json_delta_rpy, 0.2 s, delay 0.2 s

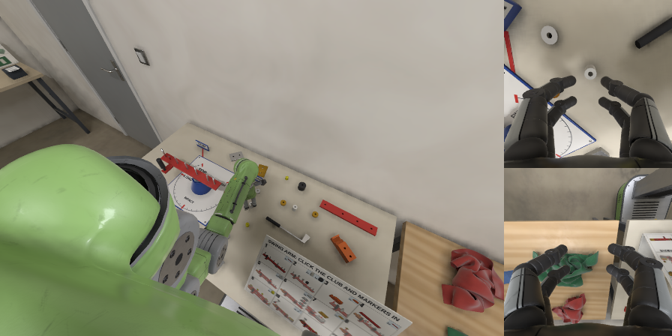R 111 -550 242, 0 0 -100, 0 100 0, 60, tips 18 -38 146, 18 38 146, -18 38 146, -18 -38 146. L 444 270 65, 0 0 -100, -65 -76 0, 36, tips 18 26 147, 18 -26 146, -18 -26 146, -18 26 146. Base. Camera 96 37 872, 52 31 -79, 51 -86 0

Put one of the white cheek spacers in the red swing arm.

{"right": {"grip": 0.48}, "left": {"position": {"x": -0.8, "y": -1.3, "z": -8.6}, "grip": 0.29}}
